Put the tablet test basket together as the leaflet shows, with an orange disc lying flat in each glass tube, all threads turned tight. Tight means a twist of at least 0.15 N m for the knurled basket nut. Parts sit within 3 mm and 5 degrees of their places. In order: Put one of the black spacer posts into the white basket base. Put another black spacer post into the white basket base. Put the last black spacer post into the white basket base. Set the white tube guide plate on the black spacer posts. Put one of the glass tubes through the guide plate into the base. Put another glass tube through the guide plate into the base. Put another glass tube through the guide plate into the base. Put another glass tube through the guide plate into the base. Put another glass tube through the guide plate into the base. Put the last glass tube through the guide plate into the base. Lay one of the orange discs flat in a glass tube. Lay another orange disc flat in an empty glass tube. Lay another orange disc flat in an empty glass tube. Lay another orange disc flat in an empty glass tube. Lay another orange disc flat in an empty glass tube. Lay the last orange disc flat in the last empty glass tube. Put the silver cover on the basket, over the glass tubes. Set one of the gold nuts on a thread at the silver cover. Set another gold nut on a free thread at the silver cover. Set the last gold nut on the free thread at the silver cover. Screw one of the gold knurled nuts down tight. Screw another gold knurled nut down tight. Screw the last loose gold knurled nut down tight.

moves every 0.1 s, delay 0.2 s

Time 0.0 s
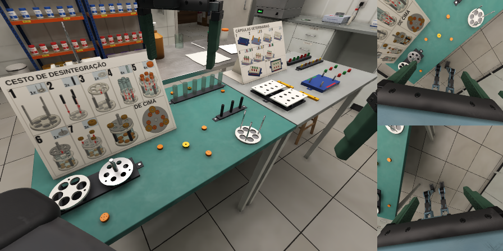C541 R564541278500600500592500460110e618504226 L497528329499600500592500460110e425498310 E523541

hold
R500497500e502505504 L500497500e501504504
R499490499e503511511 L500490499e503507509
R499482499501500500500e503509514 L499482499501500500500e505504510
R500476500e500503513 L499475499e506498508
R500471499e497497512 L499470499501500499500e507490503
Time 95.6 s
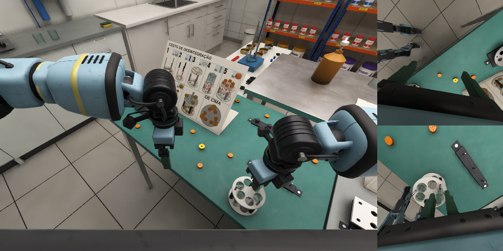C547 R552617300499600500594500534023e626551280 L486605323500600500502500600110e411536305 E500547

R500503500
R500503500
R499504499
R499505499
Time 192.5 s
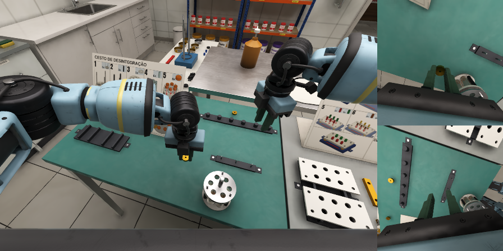C547 R558594340501600500519500402030e616538289 L500620323500600500599500486021e424549308 E500547

L539478480e534487501
L535480482
L531482484500500499500
L523487488
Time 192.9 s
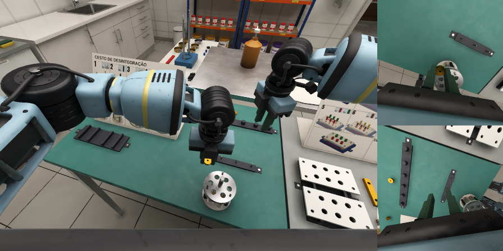C547 R558594339501600500519500402030e616538289 L517610314499600500599501486021e439544309 E500547

L513493493
L507496497
L504497498
L502498499500499500500
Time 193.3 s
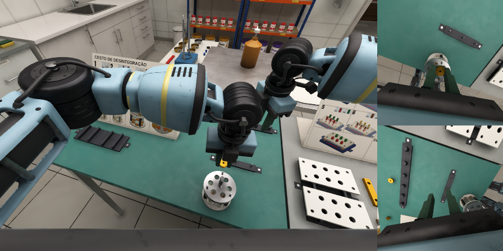C547 R558594340500600500519500402030e616538289 L526605310500600500599500486021e448542309 E500547

hold
hold
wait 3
L500508499
L500515499
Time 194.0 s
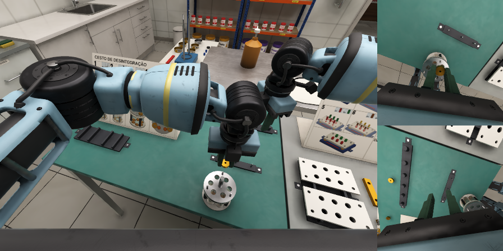C547 R558594339500600500519500402030e616538289 L527605309500600500599500487021e449541308 E500547

L500518499
L500517500
L500513500
L501508500
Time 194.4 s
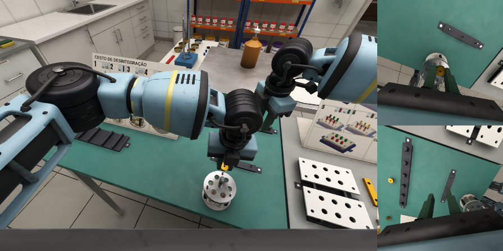C547 R558594339500600500519500402030e616538289 L527610309500600500599500487021e449544309 E500547

L501506500
L501507500
L500507500
L500507500
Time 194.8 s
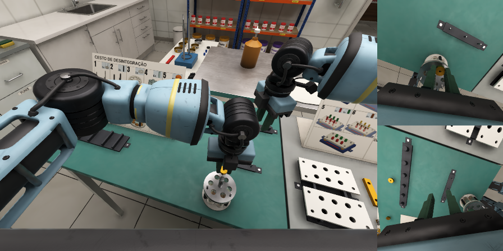C547 R558594340500600500519500402030e616538289 L527614309500600500599500487021e450547308 E500547

L500506500
L500505500
L500503500
hold
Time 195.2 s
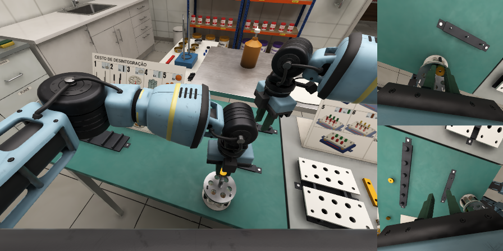C547 R558594339500600500519500402030e616538289 L527617309500600500599500487021e450548308 E500547

hold
L500501500500500500515
hold
L500501500
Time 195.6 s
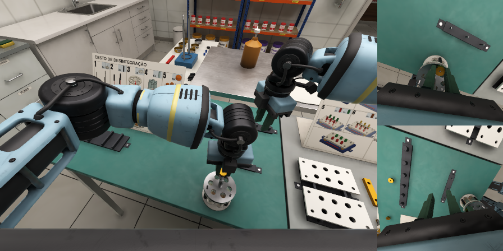C547 R558594340500600500519500402030e616538289 L527618309500600500599500487021e450549308 E500547

hold
R497496500 L500497500
R493490500 L500491500
R488482500 L500483500
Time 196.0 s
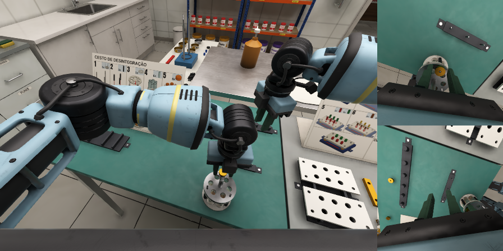C547 R558594339500600500519500402030e616538289 L527618309500600500599500487036e450549308 E500547

R482475500 L500477500
R482476500 L499476500
R487482500 L499479500
R493490500 L500487500
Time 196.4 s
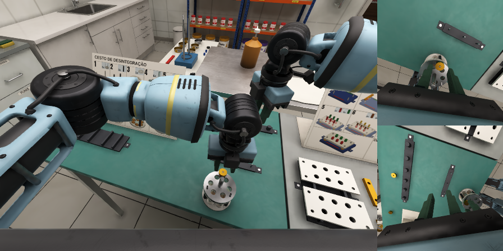C547 R552585340500600500519500402030e613534291 L527610309500600501599500487036e450545308 E500547

L501494500
hold
hold
hold
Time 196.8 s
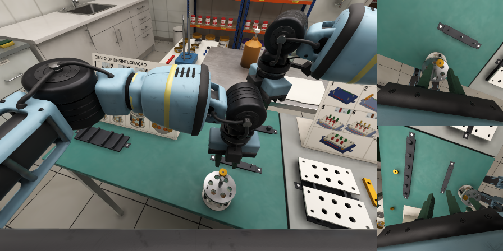C547 R550582340500600500519500402030e610532293 L527605309500600500599500487036e449542308 E500547

B502501504
B507504516
B513507532
B520511547
B525514557
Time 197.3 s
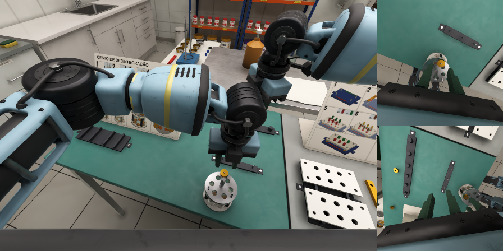C547 R549582340500600500519500402030e610532294 L527605309500600501599500487036e449542309 E500547

B528517564
B529517567
B527516565
B524514558
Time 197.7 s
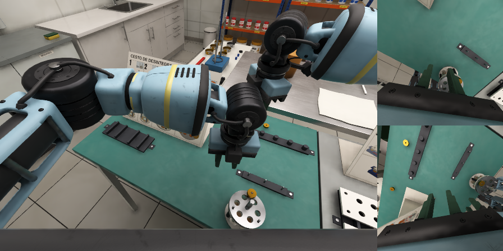C547 R549582340500600500519500402030e610532293 L527605309500600500599500487036e449542308 E500547

B519512547
L501499498 B514508533
B507504517
B505500510
